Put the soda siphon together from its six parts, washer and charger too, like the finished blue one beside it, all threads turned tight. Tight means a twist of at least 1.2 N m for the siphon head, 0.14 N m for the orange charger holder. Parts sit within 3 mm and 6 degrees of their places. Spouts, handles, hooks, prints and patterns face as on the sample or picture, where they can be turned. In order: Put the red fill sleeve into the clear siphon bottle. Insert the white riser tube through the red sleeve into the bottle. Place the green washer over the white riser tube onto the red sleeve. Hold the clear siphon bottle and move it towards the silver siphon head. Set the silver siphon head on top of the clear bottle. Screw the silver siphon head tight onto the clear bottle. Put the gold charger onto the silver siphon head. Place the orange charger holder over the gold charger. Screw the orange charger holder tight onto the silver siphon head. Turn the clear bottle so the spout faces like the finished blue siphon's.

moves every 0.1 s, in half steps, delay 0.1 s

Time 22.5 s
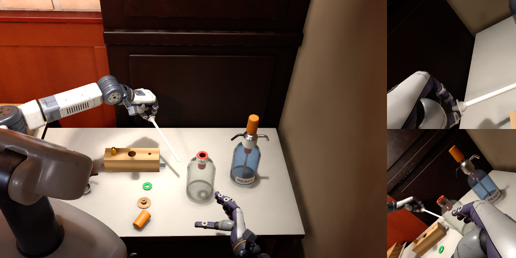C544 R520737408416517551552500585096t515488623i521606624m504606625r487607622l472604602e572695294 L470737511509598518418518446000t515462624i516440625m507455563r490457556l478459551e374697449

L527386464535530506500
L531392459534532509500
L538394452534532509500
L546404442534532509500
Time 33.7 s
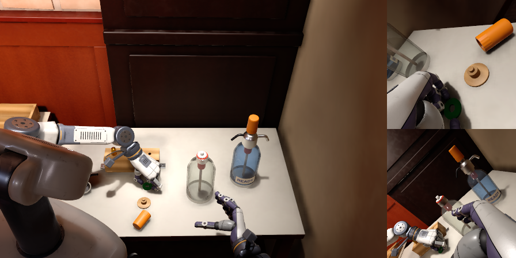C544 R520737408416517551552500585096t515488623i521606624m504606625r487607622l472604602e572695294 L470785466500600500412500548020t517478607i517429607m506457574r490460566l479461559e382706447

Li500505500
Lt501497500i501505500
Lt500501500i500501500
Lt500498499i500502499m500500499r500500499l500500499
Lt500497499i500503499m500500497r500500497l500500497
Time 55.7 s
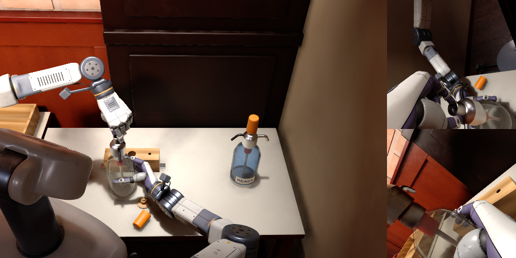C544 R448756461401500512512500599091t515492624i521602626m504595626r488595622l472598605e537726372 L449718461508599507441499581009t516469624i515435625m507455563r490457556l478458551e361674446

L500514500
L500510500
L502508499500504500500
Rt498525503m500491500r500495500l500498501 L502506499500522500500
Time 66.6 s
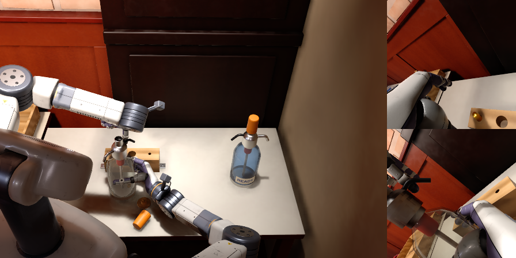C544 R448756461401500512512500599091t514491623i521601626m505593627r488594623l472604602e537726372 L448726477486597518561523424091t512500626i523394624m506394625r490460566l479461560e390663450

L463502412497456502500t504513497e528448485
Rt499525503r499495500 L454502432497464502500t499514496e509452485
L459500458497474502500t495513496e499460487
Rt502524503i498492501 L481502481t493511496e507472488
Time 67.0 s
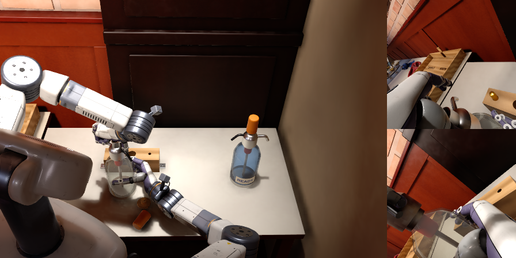C544 R447756461401500512512499599091t511491623i522600626m505594627r489595623l472604602e537726372 L443726462483597514580522445096t525507625i523394624m506394625r490460566l479461560e397653447

L502502496498496504500t491508497e516480492
Rt503524504m499492499r499494501 L508500502t488504498e516490495
Lt489501499
Rt503524504 L499500498498502501500t490498500
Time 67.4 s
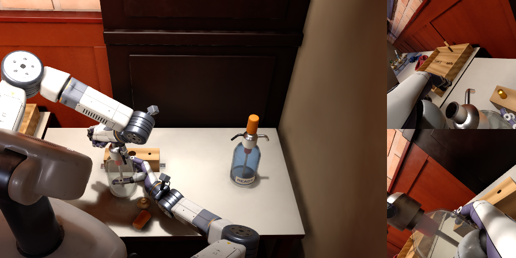C544 R448756462401500512512499599092t513491623i522601626m505594627r488595623l472604602e537726372 L442726460481597512584523450096t519519621i523394624m506394625r490460566l479461560e399649445

Lt492497501
Lt494496501
Rt503525504i498491502r500496500 L500504500496498498500t498495502i500512501m500512500e497496499
L506508498494494490500t500496501e498490497
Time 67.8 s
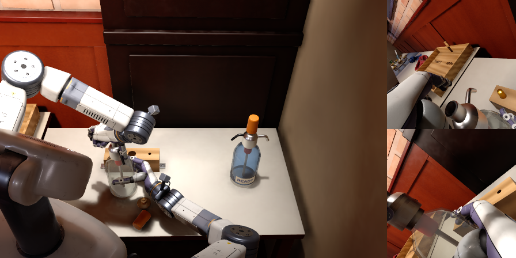C544 R448756462401500512512499599092t514490623i522601626m504594627r488595623l472604602e537726372 L442726460481597512584522450096t515516621i523394624m506394625r490460566l479461560e399649445

L512510500489490483500t500497501i500513500m500512500e495488496
L515512498487488480500i500511500m500512500
L514512500488488481500t499493502i500501500m500502500
L514514500491488482500t500482504i500504501m500505500r500500498l500499498
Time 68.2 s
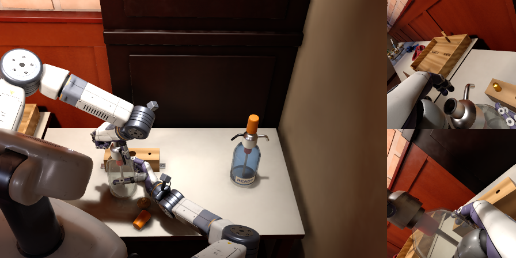C544 R448757461401500512512499599092t515491624i521601626m504594627r488595623l472604602e537726372 L445728459491599506588511454088t515512623i523410625m506409625r490460566l479461560e398648445

L511510502493504485500t500493501i500504500m500505500r499500500l500499500
L505506504496534493500t500489500i500504500m500505500r500500501
L500502504498556497500i500502500m500503500r500500501l500500501
L498500504500564500500t500492499i500502500
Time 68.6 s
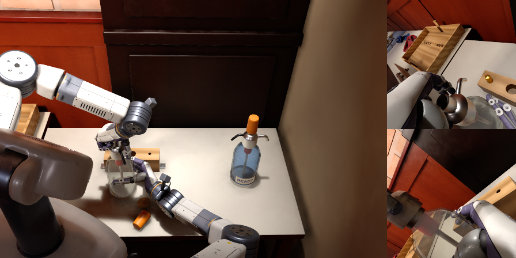C544 R448756461401500511511499599092t515491624i521601626m504594627r488594623l472604602e537726372 L447730459500600500584500446068t515498625i523415626m506415625r490460566l478460560e393649446

L496500505500566500500t500499500m500503500
L497502502500568500500t500487500i500510499m500509498r500500498l501500498
L497502502500566500500t500474498i500515498m500514497r500500497
L498502504500566500500t500473497r500500497l501500497
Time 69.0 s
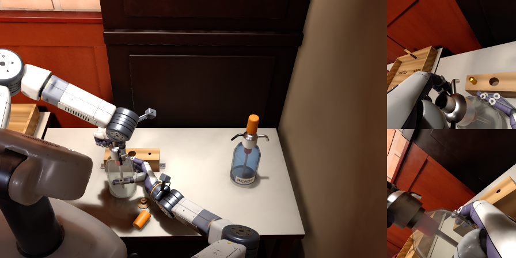C544 R448756461401500512512499599092t515491624i521601626m504594627r488594623l472604602e537726372 L447730460500600500556500417061t516494625i523417626m506419625r490460566l478461559e386649445

L499502506500566500500t499482497i500513499m500511499r500500497
L498502504500566500500t498491498r500500497l501500498
L498502504500566500500t498495499i500510499m500507500r500500497l501500498e432506486
L499502503499566498500t498497499i500507499m500504500r500500497l500500498
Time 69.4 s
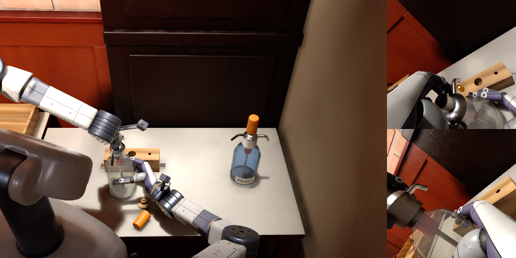C544 R448757461401500512512499599092t515491624i521601626m504594627r488594623l472604602e537726372 L446731461500600500514500401043t518483624i523423625m506428624r490460562l479461556e374650444

L501502502499568498500t498498500i500505500m500502501l500500498
L501502502499568498500t497499500i500504500m500501500r500499498l500499498e423542487
L499502503500560500500t496500500r500498500l500499499e431548489
L499506503500550500500t496500500i500504500m501501500r500499501l500500501
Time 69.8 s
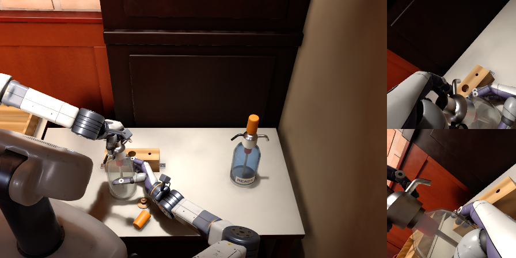C544 R448757461401500512512499599092t515490624i521601626m504594627r488595623l472604602e537727372 L447731461500600501464501407045t518486624i523424626m506428625r490460559l479460553e357656441

L501506502499540498500t497501500r500500503l500500502
L500508500497536499500l500501503
L498508501497534499500i501503500r500500503
L498510501498534501500t497501500l501501502
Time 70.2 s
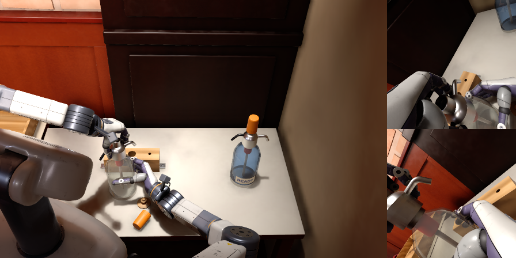C544 R448757461401500512512499599092t515491624i521601626m504594627r488595623l472604602e537727372 L447731462500600501440501420046t518487625i523424626m506428625r490459562l478460556e351659439

L500510500498536501500m499500500r500500502e480520494
L500512500498536501500l500500501e481522496
L498512501497534499500l500500501
L498512501497534502500r500500501
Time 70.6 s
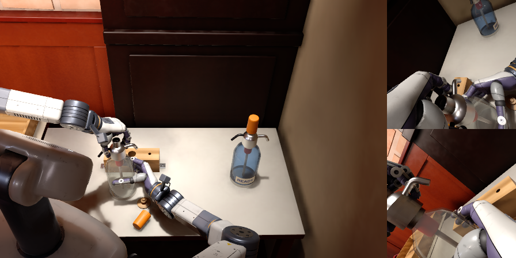C544 R448757461401500512512499599092t515491624i521601626m504594627r488595623l472604602e537726372 L447731462500600501422501437047t517488625i524424626m506428625r490459564l479461557e347662438

L498514501497536502500m501500500
L500514500498536501500l500500501
L498514501498536501500
L498512501498536501500
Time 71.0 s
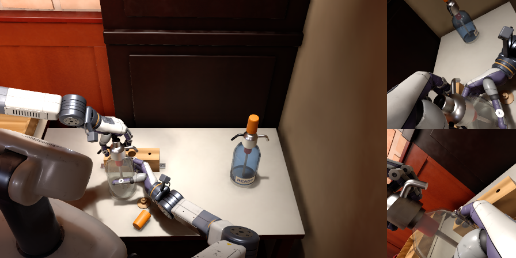C544 R448757461401500512512499599092t515491624i520601626m504594627r488595623l472604602e536726372 L448732462500600501411501454048t517489625i524424626m506428625r491459564l479461558e347663438

L498512501498534501500
L500514500498534501500
L500512500497536502500
L500514500497536502500
